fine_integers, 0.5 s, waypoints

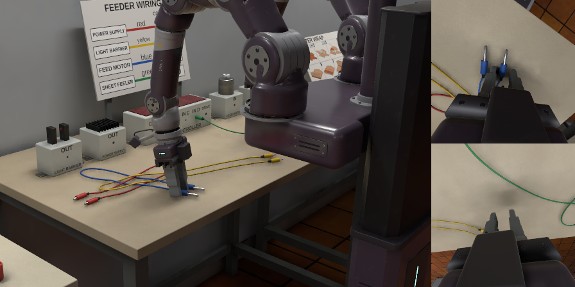R 455 -323 103, 0 1 -100, 1 -100 -1, 28. L 356 144 17, -19 -6 -98, -31 95 0, 30. Base. Camera -568 1139 613, 60 -73 -33, -77 -64 2
45497,-32345,10336,-31358,-116,-42,2760,35617,14359,1663,4566,-29046,452,3037,0,0,0

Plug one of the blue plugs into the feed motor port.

45482,-32350,10337,-31347,-114,-31,2760,35754,14251,1317,4463,-29052,435,3037,-4,12,0
